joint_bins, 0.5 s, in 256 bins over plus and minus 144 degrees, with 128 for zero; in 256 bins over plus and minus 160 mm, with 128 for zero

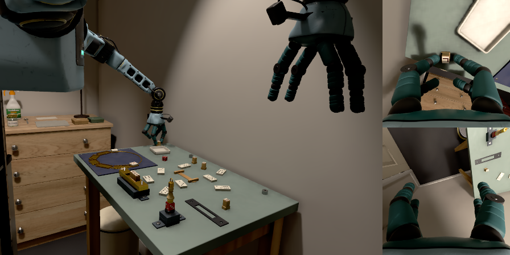R joints 103 70 -89 99 -84 102 120, 462 -358 320, 0 0 -100, 0 100 0, 112, tips 19 -66 131, 19 66 131, -19 66 131, -19 -66 131. L joints 85 73 -122 76 -81 54 -140, 423 514 27, 0 0 -100, -78 -63 0, 24, tips 19 20 132, 19 -19 132, -19 -20 109, -19 20 109. Torso joints 761. Base. Camera 148 -677 343, 35 92 -20, 94 -34 6

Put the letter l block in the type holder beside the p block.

128 128 128 128 128 128 128 255 128 128 128 128 128 128 128 128 128 128 128 128 128 128 128 128 128 128 128 0 127 122 128 128 137 128 128 128 128 128 128 128 128 128 128 128
